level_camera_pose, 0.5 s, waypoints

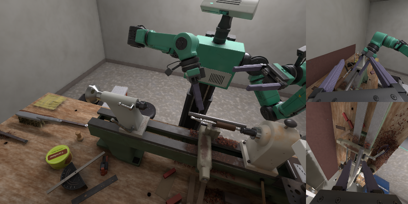R 197 338 397, 34 82 -46, 15 44 89, 32. L 308 214 400, -99 7 -12, -13 -17 98, 80. Camera 660, 4 64 77, 100 -7 0
R549584349534582454515544589032 L577554350401507488487483598080

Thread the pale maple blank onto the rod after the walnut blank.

R510601372500597475496525597042
